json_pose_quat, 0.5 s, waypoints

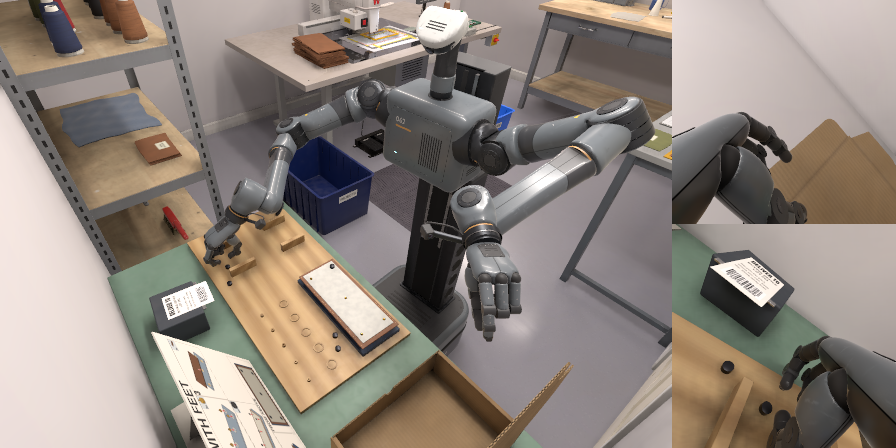R 703 -210 38, 3 -1 -100, 97 -24 4, 11, tips 17 27 108, 26 66 109, 6 44 75, -13 40 66. L 578 495 343, 47 51 -72, -49 -53 -70, 29, tips 17 -15 124, 26 -78 125, 6 -44 75, -13 -40 67. Base. Camera 997 610 884, -50 -56 -66, -74 67 -1
{"right": {"position": [0.703, -0.210, 0.038], "rotation": [0.015, 0.787, 0.617, 0.010], "gripper": 0.011, "thumb": [0.017, 0.027, 0.108], "index": [0.026, 0.066, 0.109], "middle": [0.006, 0.044, 0.075], "ring": [-0.013, 0.040, 0.066]}, "left": {"position": [0.578, 0.495, 0.343], "rotation": [0.350, -0.863, 0.338, -0.135], "gripper": 0.029, "thumb": [0.017, -0.015, 0.124], "index": [0.026, -0.078, 0.125], "middle": [0.006, -0.044, 0.075], "ring": [-0.013, -0.040, 0.067]}, "base": [0.000, 0.000, 0.000]}

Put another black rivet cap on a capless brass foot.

{"right": {"position": [0.705, -0.204, 0.016], "rotation": [0.013, 0.788, 0.616, 0.007], "ring": [-0.013, 0.040, 0.067]}, "left": {"index": [0.027, -0.078, 0.125]}}
